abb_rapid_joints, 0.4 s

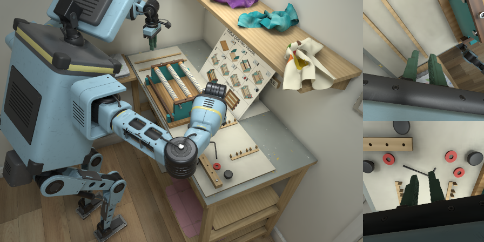R joints 106 88 -74 116 -89 93 -145, 396 -464 124, 0 0 -100, 11 99 0, 20. L joints 132 23 -98 76 -79 89 -14, 593 127 174, 0 0 -100, -92 -39 -1, 20. Torso joints 369. Base. Camera -256 -940 992, 50 49 -71, 72 -69 3
T_ROB_R: MoveAbsJ [106.3,88.0,-74.0,116.4,-89.3,92.7,-145.1], vmax, fine, tool0;
T_ROB_R: g_MoveTo 19.7;
T_ROB_L: MoveAbsJ [131.7,22.7,-98.4,76.5,-78.8,89.0,-14.2], vmax, fine, tool0;
T_ROB_L: g_MoveTo 19.8;
Set_torso [369.1];
Set_base [0.0,0.0,0.0];

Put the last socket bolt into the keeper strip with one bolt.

T_ROB_R: MoveAbsJ [103.7,100.6,-78.8,114.5,-89.2,84.6,-146.7], vmax, fine, tool0;
T_ROB_L: MoveAbsJ [133.7,19.0,-100.7,76.9,-76.0,87.4,37.4], vmax, fine, tool0;
Set_torso [368.0];
Set_base [0.1,-0.2,0.0];
